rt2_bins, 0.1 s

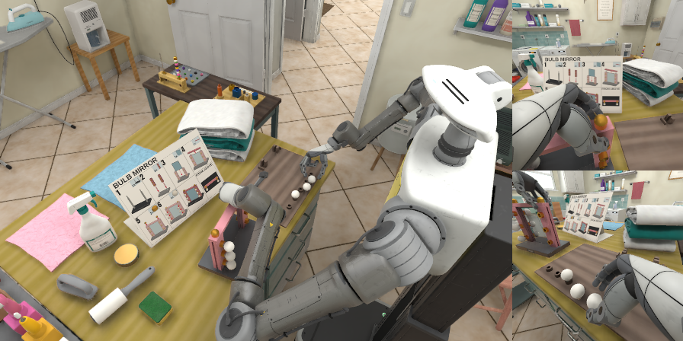R 439 -302 61, -15 55 -82, 97 25 0, 43, tips 14 21 134, 26 80 135, 7 80 135, -11 43 71. L 588 49 212, 7 -54 -84, -99 -12 0, 40, tips 14 -23 134, 25 -79 136, 7 -78 135, -11 -43 71. Base. Camera 157 669 1120, 35 -60 -72, -87 -50 -1

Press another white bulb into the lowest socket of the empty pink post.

0 128 129 124 128 128 128 192 129 139 126 127 122 127 128 123 126 128 128 127 128 128 128 128 128 128 178 128 128 128 128 129 128 128 129 128 128 128 128 128 128 128
